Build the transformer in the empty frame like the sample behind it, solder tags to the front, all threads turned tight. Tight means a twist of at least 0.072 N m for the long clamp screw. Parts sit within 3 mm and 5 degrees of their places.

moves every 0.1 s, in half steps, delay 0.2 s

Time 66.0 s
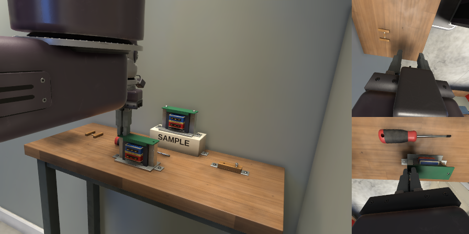C515 R467560416500600500598500480008e470439387 L420545434500600500459500409043e411424409

R502498498500598500500
R502498498500616498500
R502498498500618498500
R502498498502618498500
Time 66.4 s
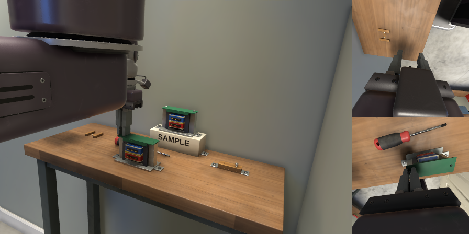C515 R467560416500600500579500439008e470439387 L419545434500600500459500409043e411424409

R502498498502620498500
R500498498500618500500
R500498498500618500500
R500498498500620500500
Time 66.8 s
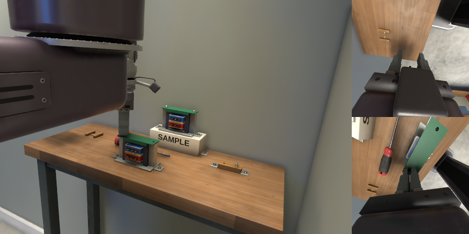C515 R467560416500600500503500400008e470439387 L419545434500600500459500409043e411424409

R500498498500620500500
R500498498500618500500
R500498498502618498500
R500498498502618498500
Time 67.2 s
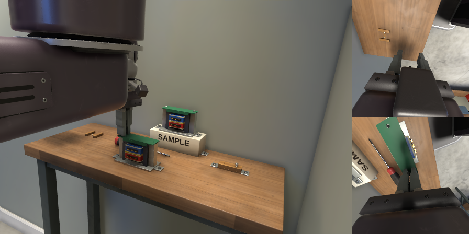C515 R467560416500600500424500435008e470439387 L420545434500600500459500409043e411424409

R500498498500618500500
R500498498500620502500
R500498498502620500500
R500498498502618500500
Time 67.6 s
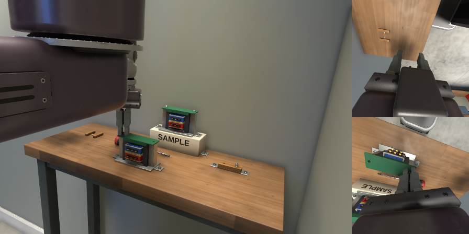C515 R467560416500600500402500517008e470439387 L420545434500600500459500409043e411424409

R500498498500618500500
R500498498500618500500
R500498498502618500500
R500498498502618500500
